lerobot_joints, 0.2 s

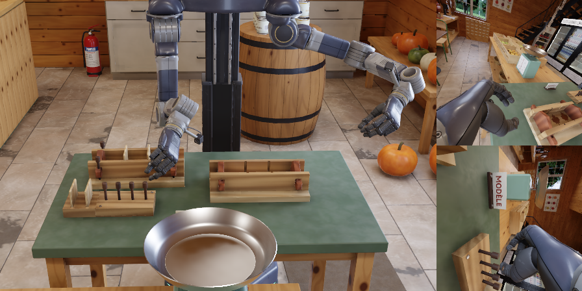R joints -8 18 -5 93 -35 -65 -22, 578 -233 115, 26 -72 -65, 94 34 0, 16, tips 15 25 124, 15 68 126, 6 43 75, -10 40 66, -21 40 59. L joints 86 72 -82 65 130 -71 -15, 479 422 211, -1 -79 -62, -100 1 0, 31, tips 15 -24 125, 24 -69 125, 6 -70 125, -10 -40 66, -21 -40 59. Torso joints 663. Base. Camera 2015 -79 895, -90 3 -43, 3 100 0
{"right_j1.pos": -8.1, "right_j2.pos": 18.4, "right_j3.pos": -5.5, "right_j4.pos": 93.3, "right_j5.pos": -35.0, "right_j6.pos": -64.8, "right_j7.pos": -22.4, "right_grip.pos": 16, "right_thumb_x.pos": 15.0, "right_thumb_y.pos": 25.0, "right_thumb_z.pos": 124.3, "right_index_x.pos": 15.4, "right_index_y.pos": 68.2, "right_index_z.pos": 125.6, "right_middle_x.pos": 6.4, "right_middle_y.pos": 43.4, "right_middle_z.pos": 74.6, "right_ring_x.pos": -9.7, "right_ring_y.pos": 40.5, "right_ring_z.pos": 66.1, "right_little_x.pos": -21.1, "right_little_y.pos": 39.6, "right_little_z.pos": 59.2, "left_j1.pos": 86.2, "left_j2.pos": 72.1, "left_j3.pos": -82.5, "left_j4.pos": 64.8, "left_j5.pos": 129.6, "left_j6.pos": -71.3, "left_j7.pos": -15.4, "left_grip.pos": 32, "left_thumb_x.pos": 14.9, "left_thumb_y.pos": -23.9, "left_thumb_z.pos": 124.5, "left_index_x.pos": 23.5, "left_index_y.pos": -69.4, "left_index_z.pos": 125.1, "left_middle_x.pos": 6.5, "left_middle_y.pos": -69.9, "left_middle_z.pos": 125.1, "left_ring_x.pos": -9.7, "left_ring_y.pos": -40.0, "left_ring_z.pos": 66.2, "left_little_x.pos": -21.2, "left_little_y.pos": -39.6, "left_little_z.pos": 59.2, "t1.pos": 662.8, "forward.pos": 0.0, "left.pos": 0.0, "turn_left.pos": 0.0}

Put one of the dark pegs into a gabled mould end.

{"right_j1.pos": -7.2, "right_j2.pos": 17.5, "right_j3.pos": -5.3, "right_j4.pos": 91.3, "right_j5.pos": -35.1, "right_j6.pos": -62.0, "right_j7.pos": -22.3, "right_grip.pos": 16, "right_thumb_x.pos": 14.9, "right_thumb_y.pos": 25.1, "right_thumb_z.pos": 124.3, "right_index_x.pos": 15.2, "right_index_y.pos": 68.3, "right_index_z.pos": 125.6, "right_middle_x.pos": 6.3, "right_middle_y.pos": 43.3, "right_middle_z.pos": 74.6, "right_ring_x.pos": -9.8, "right_ring_y.pos": 40.7, "right_ring_z.pos": 66.1, "right_little_x.pos": -20.8, "right_little_y.pos": 39.6, "right_little_z.pos": 59.2, "left_j1.pos": 86.2, "left_j2.pos": 72.2, "left_j3.pos": -82.5, "left_j4.pos": 64.8, "left_j5.pos": 129.4, "left_j6.pos": -71.2, "left_j7.pos": -15.3, "left_grip.pos": 32, "left_thumb_x.pos": 15.0, "left_thumb_y.pos": -24.0, "left_thumb_z.pos": 124.5, "left_index_x.pos": 23.1, "left_index_y.pos": -69.9, "left_index_z.pos": 125.1, "left_middle_x.pos": 7.2, "left_middle_y.pos": -70.5, "left_middle_z.pos": 125.0, "left_ring_x.pos": -9.8, "left_ring_y.pos": -39.9, "left_ring_z.pos": 66.0, "left_little_x.pos": -21.0, "left_little_y.pos": -39.6, "left_little_z.pos": 59.1, "t1.pos": 662.8, "forward.pos": -0.3, "left.pos": -0.2, "turn_left.pos": 0.0}
